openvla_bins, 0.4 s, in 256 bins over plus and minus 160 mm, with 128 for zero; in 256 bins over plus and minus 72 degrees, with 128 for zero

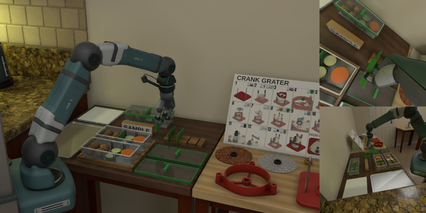R 6 67 1654, -28 95 -12, 46 25 85, 0, tips 36 52 116, 20 44 119, 5 40 64. Base. Camera 797, -1 -93 -38

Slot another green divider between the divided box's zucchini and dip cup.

62 133 118 132 129 126 0 128 128 128 128 128 128 128 128 128 128 128 128
